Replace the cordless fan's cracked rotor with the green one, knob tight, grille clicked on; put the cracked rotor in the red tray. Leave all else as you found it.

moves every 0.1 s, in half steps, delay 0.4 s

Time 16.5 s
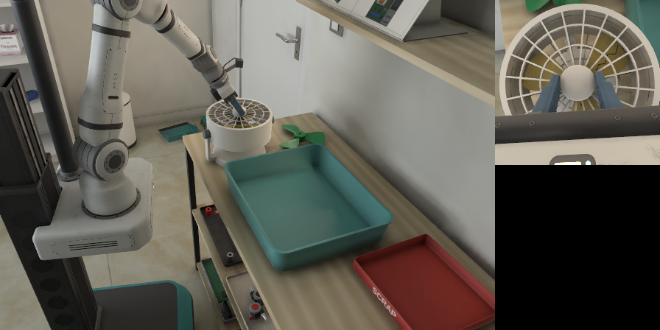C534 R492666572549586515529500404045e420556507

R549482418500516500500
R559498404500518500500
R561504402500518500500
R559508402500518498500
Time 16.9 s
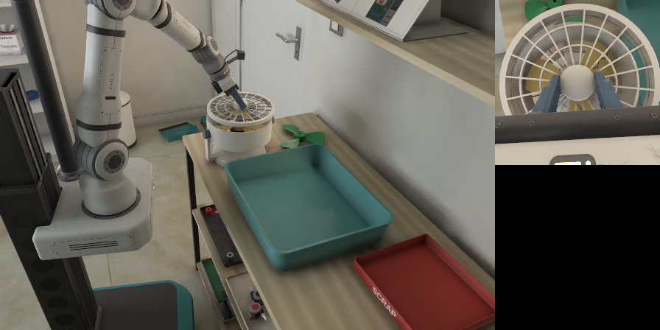C534 R495657566550586512524500403045e417554501

R559510402500518498500
R559510402498518500500
R559508402498518500500
R561508402500518498500
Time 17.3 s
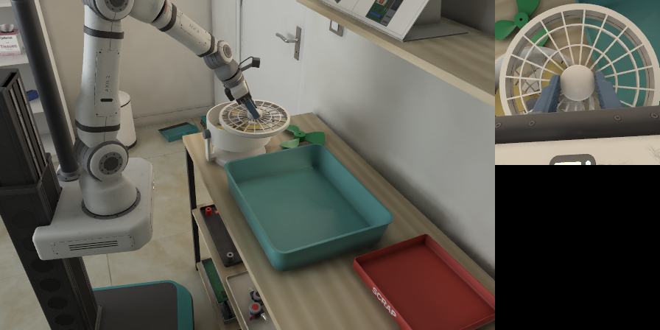C534 R509658543551586505510500400045e418553495

R559508402500518498500
R559514402498518500500
R559520402498520500500
R557528405500520498500
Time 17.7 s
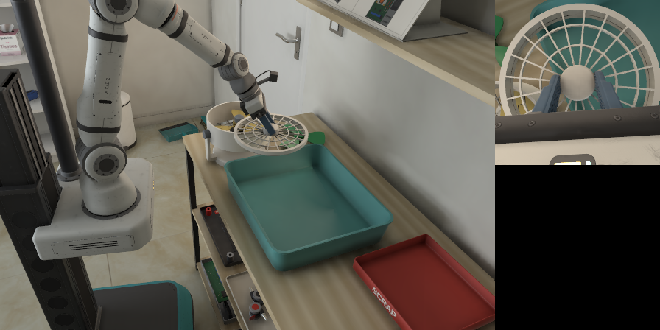C534 R520660525551586499498500400045e423554492

R554538409500522498500
R550552415498522500500
R547568422498522500500
R539582435500522498500
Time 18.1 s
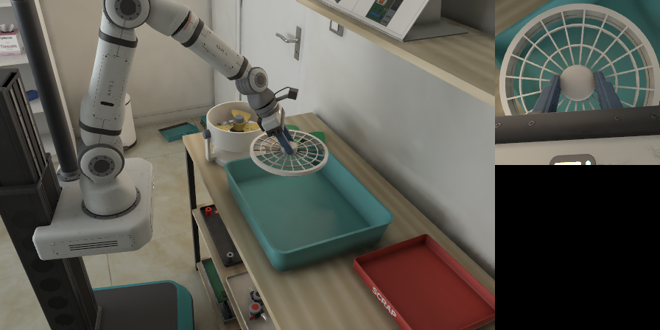C534 R533664504551586492484500401045e432556490

R530592448500524498500
R520600463500522500500
R513600476500518500500
R507582489500514500500
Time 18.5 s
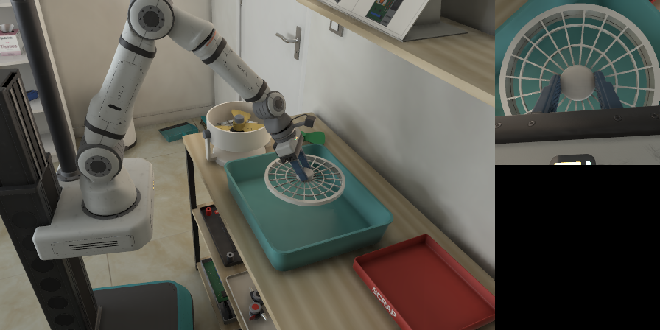C534 R542678487549586484468500405045e448563488

R502562498500510500500
R498544500
R498530500500500500521
R498514500
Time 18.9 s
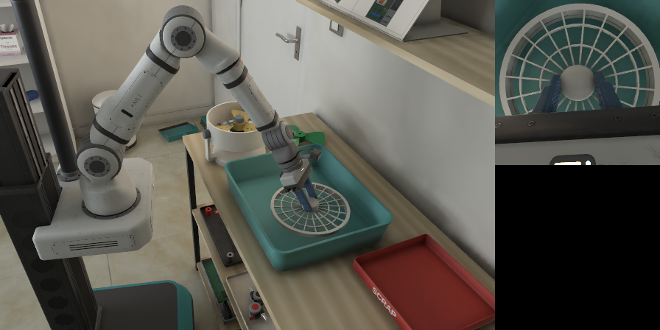C534 R546699481546586476454500411045e463573488

R498504502500500500500
hold
R500500500
hold
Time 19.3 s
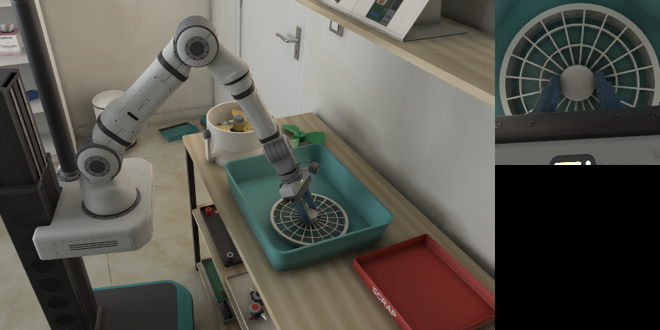C534 R545705481545586476454500411054e467577489

hold
hold
R500480500
R500458500500502500482
